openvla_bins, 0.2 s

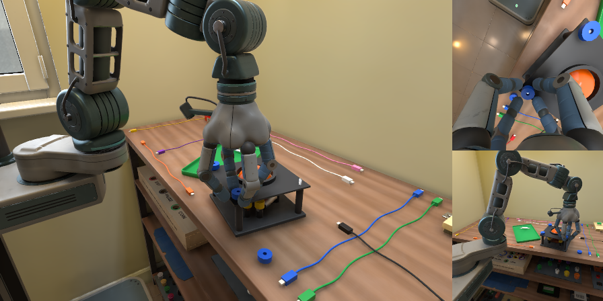R 22 69 477, 3 92 39, 95 -14 26, 31, tips 0 -25 157, 25 0 157, 0 25 158, -25 0 158. Base. Camera 345, -3 -92 -38

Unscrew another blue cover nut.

128 128 128 130 207 160 50 128 128 128 128 128 128 128 128 128 128 128 128 128 128 128
